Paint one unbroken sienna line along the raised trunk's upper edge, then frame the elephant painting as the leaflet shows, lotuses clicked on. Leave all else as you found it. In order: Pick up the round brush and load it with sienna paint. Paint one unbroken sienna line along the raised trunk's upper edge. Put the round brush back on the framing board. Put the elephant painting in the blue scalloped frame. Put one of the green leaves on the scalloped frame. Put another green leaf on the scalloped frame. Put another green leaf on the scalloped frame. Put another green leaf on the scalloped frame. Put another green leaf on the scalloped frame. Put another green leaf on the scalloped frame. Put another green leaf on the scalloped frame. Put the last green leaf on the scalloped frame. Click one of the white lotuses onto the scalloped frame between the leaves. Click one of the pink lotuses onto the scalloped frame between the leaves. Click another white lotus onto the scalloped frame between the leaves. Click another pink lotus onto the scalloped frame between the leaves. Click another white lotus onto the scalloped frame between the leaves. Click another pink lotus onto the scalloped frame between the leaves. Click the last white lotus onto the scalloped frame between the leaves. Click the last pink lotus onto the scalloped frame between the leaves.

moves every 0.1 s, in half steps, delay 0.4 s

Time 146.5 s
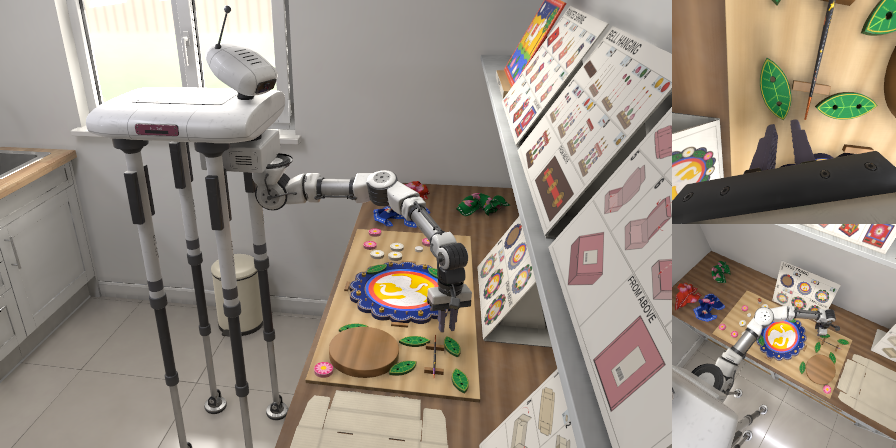C526 R577748577499600501402499482020e538671657

hold
R499516499
R499530499
R500534497
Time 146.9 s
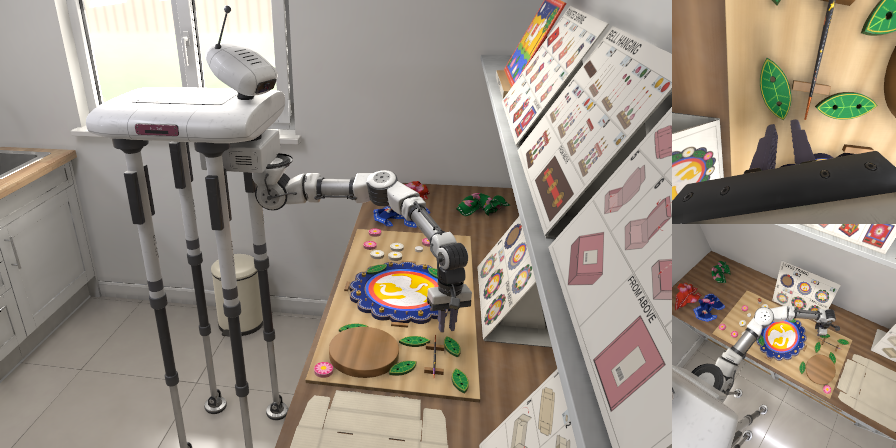C526 R577748577499600501402499482020e538671657

R503526494
R503514489
R502506484
R503500483
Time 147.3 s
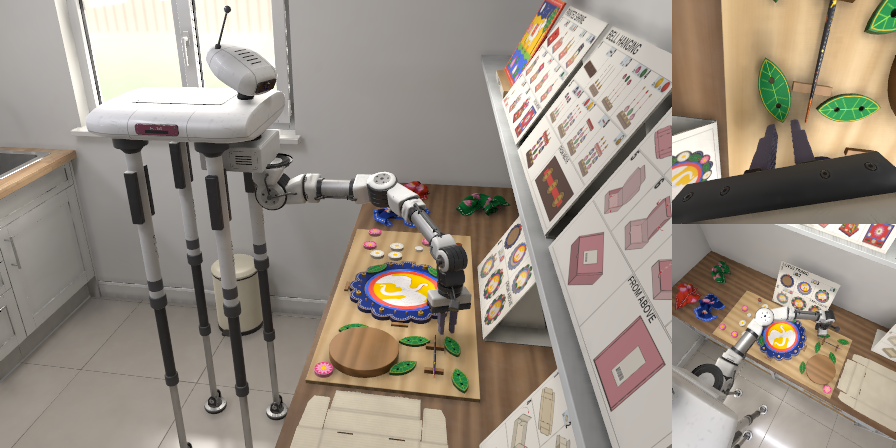C526 R576751577499600501402499482020e538673657

R503498483
R505492485
R502482487e495488486
R502472493e496480496
